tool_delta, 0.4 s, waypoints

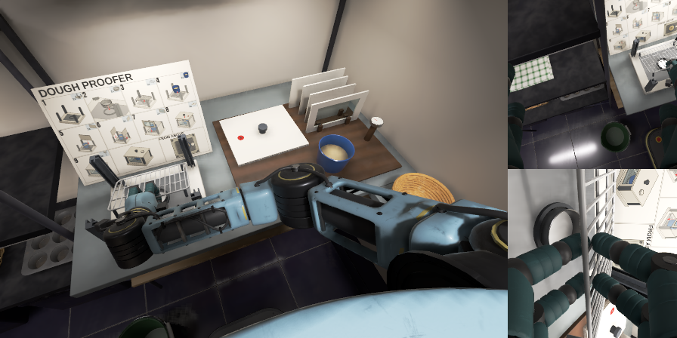R -268 543 302, -26 62 74, -19 -79 58, 0, tips 18 -9 129, 19 7 129, -19 8 129, -19 -8 129. L -529 -2 30, -13 68 72, 99 13 6, 112, tips 19 66 131, 19 -66 131, -19 -66 131, -19 66 131. Base. Head -20 54. Camera 655, 0 81 58, 100 0 0

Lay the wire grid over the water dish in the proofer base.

R499451509500500498500t500507497i500488494m500487493r500510495 L499500499500500500500 B501500500 E503499
